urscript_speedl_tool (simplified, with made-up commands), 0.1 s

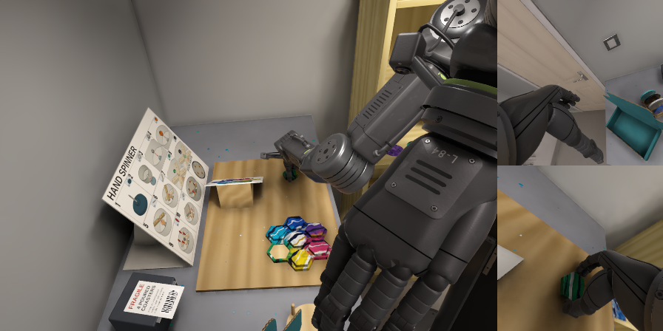R 70 725 879, 0 100 0, 21 0 98, 55, tips 13 5 105, 20 73 105, 6 73 105, -8 34 55, -18 33 50. L 71 230 145, 0 100 0, 82 0 57, 81, tips 13 10 103, 18 -89 104, 3 -90 105, -11 -90 102, -24 -88 86. Base. Camera 749, -6 61 79, 100 10 0

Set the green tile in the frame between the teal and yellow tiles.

right: speedl(in_tool([0.000, 0.000, 0.000, 0.00, 0.00, 0.00]), a=5)
right: rq_move(111)
right: set_thumb([0.000, 0.000, 0.000])
right: set_index([0.000, 0.000, 0.000])
right: set_middle([0.000, 0.000, 0.000])
right: set_ring([0.000, 0.000, 0.000])
right: set_little([0.000, 0.000, 0.000])
left: speedl(in_tool([0.000, 0.000, 0.000, 0.00, 0.00, 0.00]), a=5)
left: rq_move(0)
left: set_thumb([0.000, 0.000, 0.000])
left: set_index([0.000, 0.000, 0.000])
left: set_middle([0.000, 0.000, 0.000])
left: set_ring([0.000, 0.000, 0.000])
left: set_little([0.000, 0.000, 0.000])
set_base([0.000, 0.000, 0.00])
